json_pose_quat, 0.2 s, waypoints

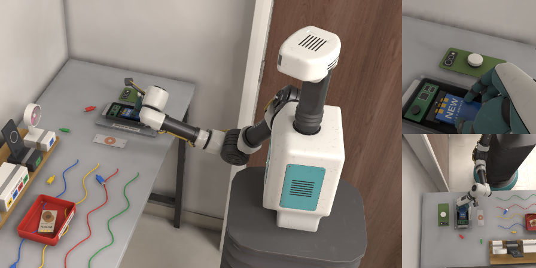R 537 -478 910, 50 -7 -86, -14 -99 0, 16, tips 15 25 124, 16 67 125, 7 45 63, -10 43 56, -22 42 51. Base. Camera 182 1122 2230, 5 -75 -65, -99 -13 7
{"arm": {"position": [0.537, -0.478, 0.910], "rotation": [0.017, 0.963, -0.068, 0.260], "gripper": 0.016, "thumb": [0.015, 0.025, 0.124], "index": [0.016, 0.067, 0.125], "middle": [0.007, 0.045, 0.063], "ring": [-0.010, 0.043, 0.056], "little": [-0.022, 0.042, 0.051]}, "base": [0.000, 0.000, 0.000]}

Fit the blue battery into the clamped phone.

{"arm": {"position": [0.540, -0.478, 0.906], "rotation": [0.017, 0.962, -0.072, 0.261], "gripper": 0.001, "thumb": [0.017, 0.044, 0.118], "index": [0.018, 0.048, 0.119], "middle": [0.007, 0.044, 0.063]}}
